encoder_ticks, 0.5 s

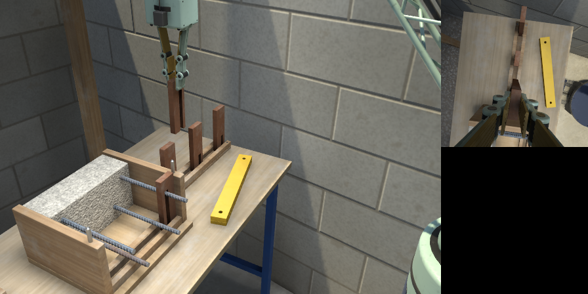R joints 3 37 86 0 57 77, 879 -50 371, 1 0 -100, -98 -17 -1, 17. Torso joints 162. Camera 43 744 814, 56 -66 -50, -77 -64 -1
2086,2467,3021,2048,2697,2920,17,162

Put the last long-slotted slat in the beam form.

2006,2421,3077,2047,2693,3000,0,162
